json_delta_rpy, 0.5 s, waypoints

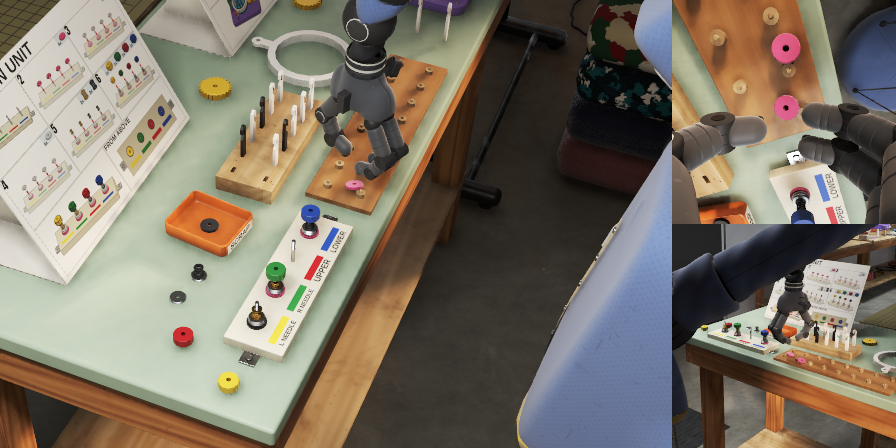R 592 -92 927, 0 0 -100, -99 16 0, 26, tips 0 -25 159, 15 23 160, -15 23 160. Base. Camera -86 1071 2071, 38 -62 -69, -82 -56 6

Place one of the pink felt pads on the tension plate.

{"arm": {"position": {"x": -0.6, "y": 2.8, "z": -49.2}, "rotation": {"roll": 14.1, "pitch": 11.4, "yaw": 15.4}, "grip": 0.15, "thumb": {"thumb_x": 0.0, "thumb_y": 2.0, "thumb_z": 0.0}, "index": {"index_x": 0.0, "index_y": -1.0, "index_z": 0.0}, "middle": {"middle_x": 0.0, "middle_y": -1.0, "middle_z": 0.0}}}
